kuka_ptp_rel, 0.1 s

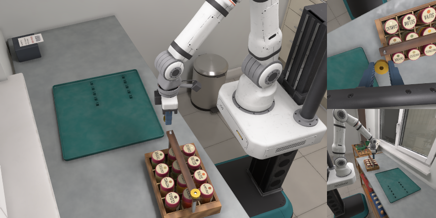R joints -9 9 127 0 44 -157, 439 61 215, 0 0 -100, 24 97 0, 28. Torso joints 537. Base. Camera 714 812 1071, -23 -66 -71, -95 32 0

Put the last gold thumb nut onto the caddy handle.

PTP_REL {A1 -0.53, A2 -0.27, A3 0.23, A4 -0.08, A5 0.22, A6 -0.24}
GRIP(17.7)
